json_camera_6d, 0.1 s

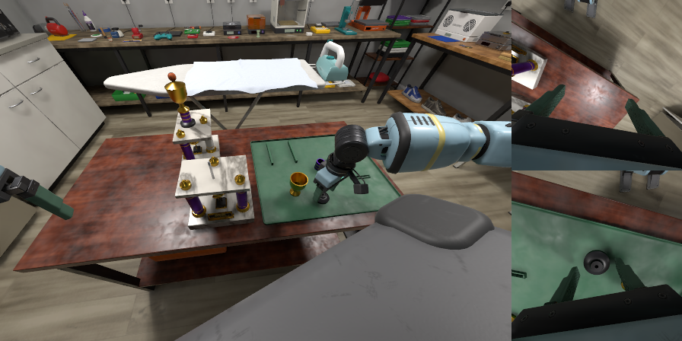R 228 73 567, 0 65 76, -83 42 -36, 65. L -387 91 279, 0 65 76, -90 33 -28, 110. Base. Head -26 49. Camera 517, 0 -65 -76
{"right": {"position": [0.228, 0.073, 0.567], "rotation": [0.556, 0.627, -0.545, -0.831, 0.423, -0.361], "gripper": 0.065}, "left": {"position": [-0.387, 0.091, 0.279], "rotation": [0.436, 0.681, -0.588, -0.900, 0.330, -0.285], "gripper": 0.110}, "base": [0.000, 0.000, 0.000], "head": [-0.451, 0.859]}

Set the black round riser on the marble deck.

{"right": {"position": [0.228, 0.086, 0.583], "rotation": [0.556, 0.635, -0.536, -0.831, 0.422, -0.362], "gripper": 0.065}, "left": {"position": [-0.387, 0.091, 0.279], "rotation": [0.436, 0.681, -0.588, -0.900, 0.330, -0.285], "gripper": 0.110}, "base": [0.000, 0.000, 0.000], "head": [-0.451, 0.859]}
